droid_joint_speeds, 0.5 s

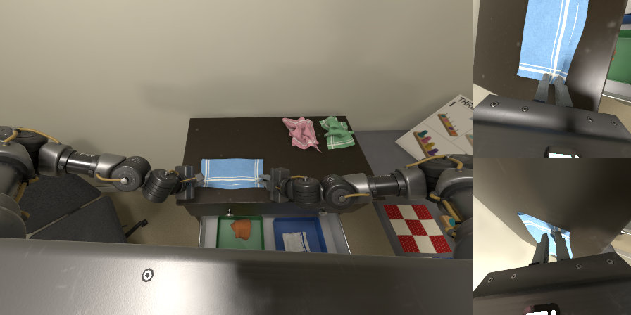R joints 57 39 -113 120 7 -47 11, 436 -85 413, 52 51 -68, -78 -3 -62, 14. L joints 65 44 -115 126 -14 -53 -144, 423 154 415, 48 -36 -80, -86 -4 -50, 14. Torso joints 933. Base. Camera 120 3 1052, 54 2 -84, 4 -100 0

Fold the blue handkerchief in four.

[-0.02, 0.06, 0.00, 0.12, 0.04, -0.06, -0.06, 0.88, 0.02, 0.06, -0.01, 0.12, -0.03, -0.06, 0.02, 0.88, 0.000, 0.000, 0.000, 0.000]
